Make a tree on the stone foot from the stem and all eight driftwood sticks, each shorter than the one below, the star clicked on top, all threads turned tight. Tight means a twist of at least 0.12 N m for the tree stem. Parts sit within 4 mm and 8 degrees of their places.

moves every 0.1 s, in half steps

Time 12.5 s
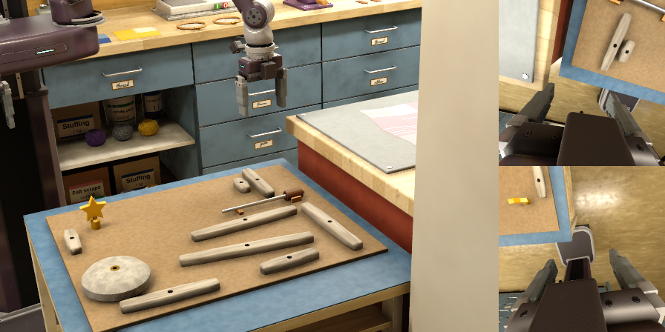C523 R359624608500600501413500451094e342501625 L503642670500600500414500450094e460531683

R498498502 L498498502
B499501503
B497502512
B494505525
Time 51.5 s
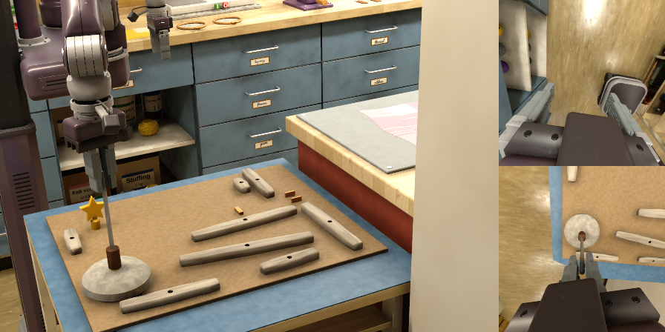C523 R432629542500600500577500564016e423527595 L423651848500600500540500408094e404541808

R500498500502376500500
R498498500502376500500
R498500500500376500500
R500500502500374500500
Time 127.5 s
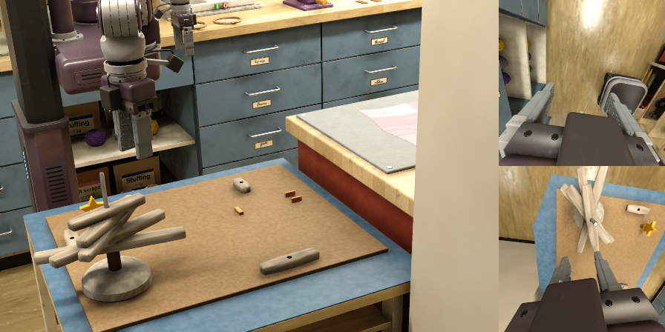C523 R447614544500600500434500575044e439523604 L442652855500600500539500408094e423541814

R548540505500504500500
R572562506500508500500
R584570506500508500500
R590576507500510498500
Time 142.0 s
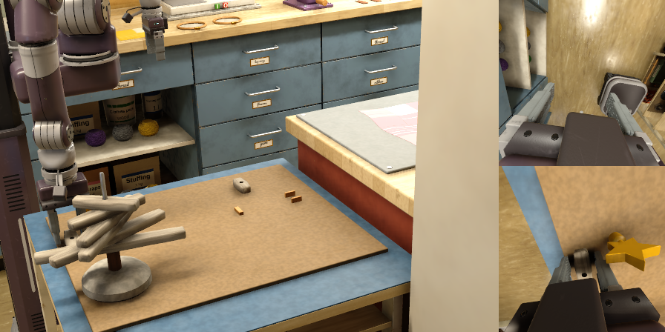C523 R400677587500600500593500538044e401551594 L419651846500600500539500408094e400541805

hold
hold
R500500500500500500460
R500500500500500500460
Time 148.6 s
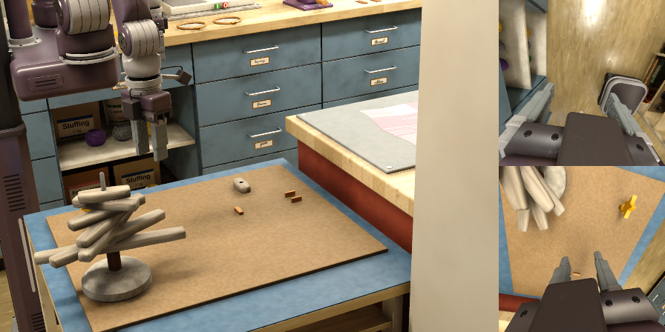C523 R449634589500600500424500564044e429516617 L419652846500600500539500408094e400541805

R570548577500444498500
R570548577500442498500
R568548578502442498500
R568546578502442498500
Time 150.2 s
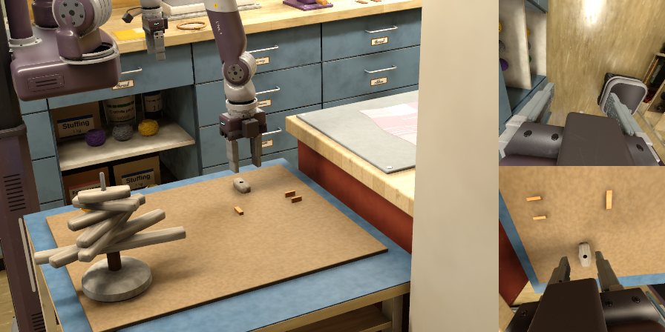C523 R491664636500600501411500454047e468541640 L419652846500600500539500408094e400541805

hold
R495526495500514500500
R489552492500526500500
R489564494500520500500
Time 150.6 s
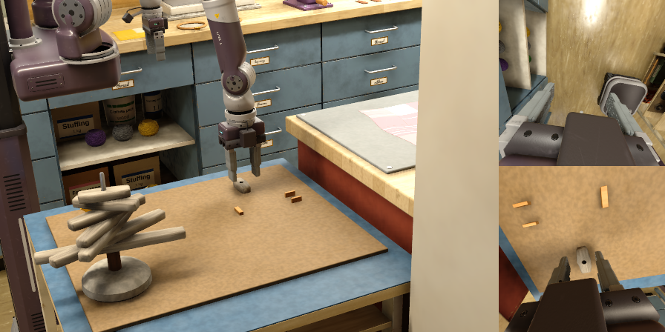C523 R490671635499600501407500464047e470545639 L419652846500600500539500408094e400541805

R495556495500508498500
R498536498500502498500
R498516500
hold
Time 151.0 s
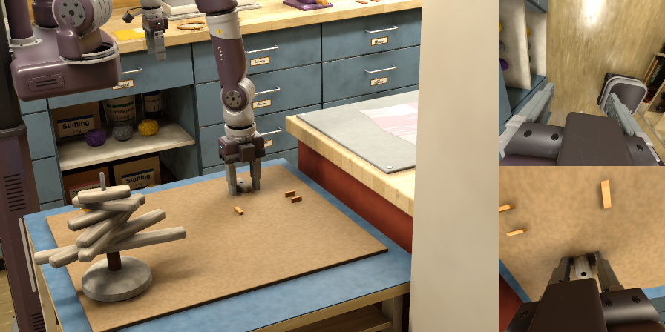C523 R490677635500600501406500466047e472553638 L419652846500600500539500408094e400541805

hold
R500498498500500500460
R500498498500500500460
R500498500500500500460
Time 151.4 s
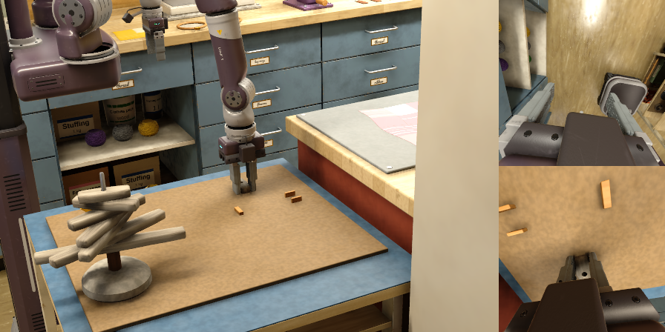C523 R490678635500600501406500466027e472553638 L419652846500600500539500408094e400541805

R498498500500500500490
R498498500500500500490
R498498498500500500490
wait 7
R498500500
hold
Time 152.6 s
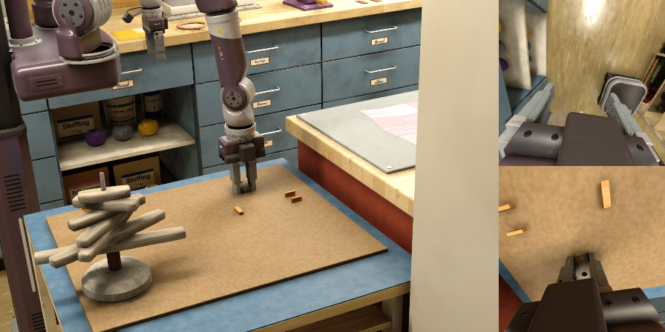C523 R490678635500600501406500466027e472553638 L419652846500600500539500408094e400541805

hold
hold
R496470497
R493440491500502500500
R478422469500508500500
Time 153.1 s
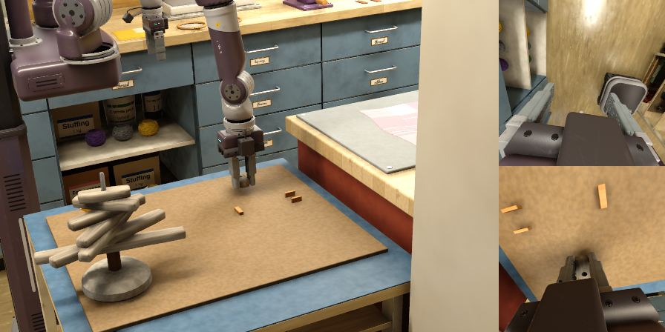C523 R489672634500600500406500466027e470547638 L419652846500600500539500408094e400541805

R461424446500516500500
R448432426500524500500
R439444415500526502500
R436448410500528502500
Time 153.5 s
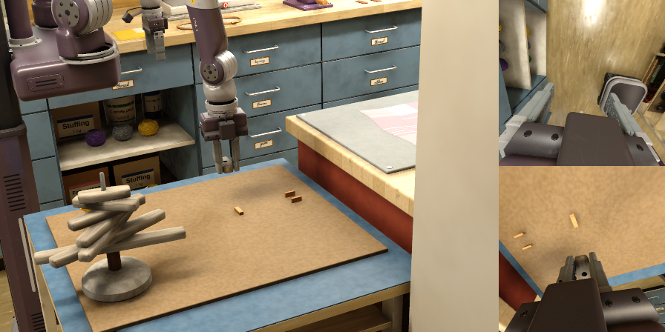C523 R480658621501600501402501480027e460534629 L419652846500600500539500408094e400541805

R436450410500530502500
R436448410500530502500
R436448410500530502500
R436448410498530502500
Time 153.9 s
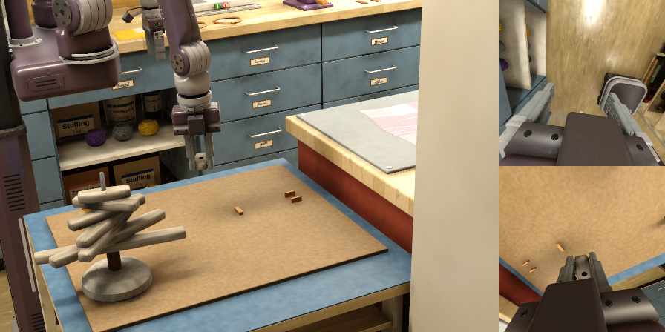C523 R468647603502600501400502501027e447525619 L419652846500600500539500408094e400541805

R436450412497528504500
R436448412499528504500
R436448410500526502500
R436448410500526502500
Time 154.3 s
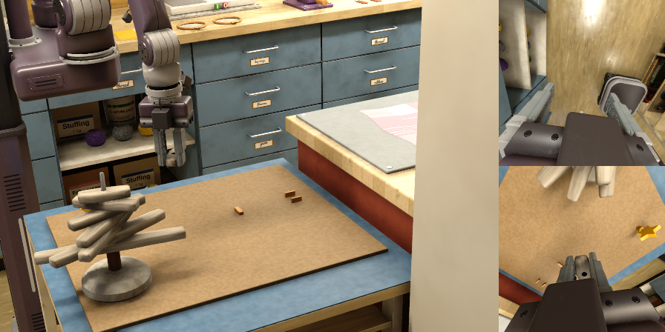C523 R455637585501600501402501520027e435519614 L419652846500600500539500408094e400541805

R436448410498524502500
R436448410498522502500
R436448412500520502500
R436450412500518502500
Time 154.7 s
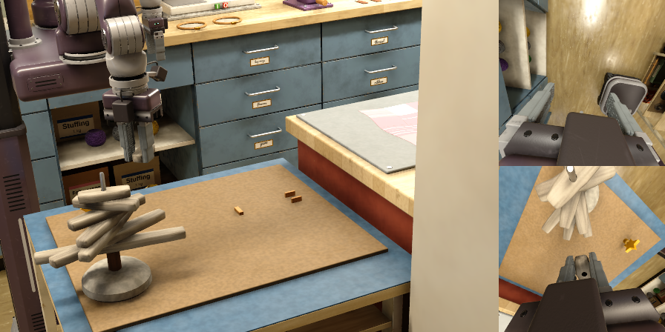C523 R442626567501600501406501535027e425516609 L419652846500600500539500408094e400541805

R436452410500516502500
R436462408500516502500
R436474410500516502500
R444490423498514502500
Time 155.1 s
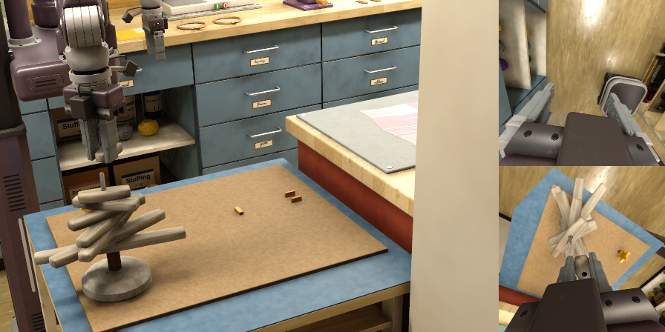C523 R430619549501600501411500546027e418518602 L419652846500600500539500408094e400541805

R458500442498510502500
R476502466
R490500488
hold
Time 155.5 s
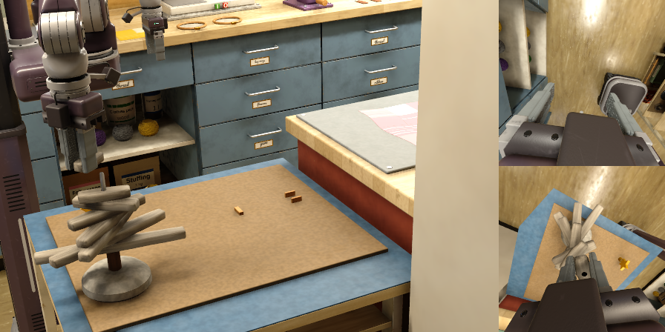C523 R424619541500600500413500550027e416522597 L419651846500600500539500408094e400541805

R500500502500502500500
hold
hold
R513498492
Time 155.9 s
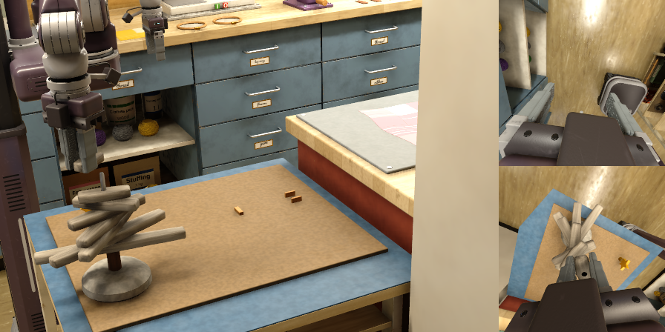C523 R424619541500600500414500550027e416522597 L419651846500600500539500408094e400541805

R527498484
R529502484
R522504489
R511508493
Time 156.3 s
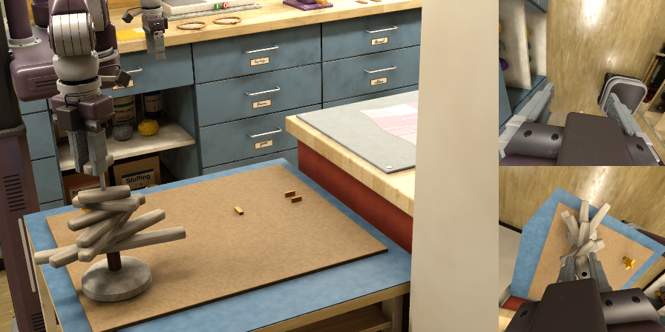C523 R429619538500600501414500550027e418524595 L419651846500600500539500408094e400541805

R502510498
R498514500
R498516502
R500524502
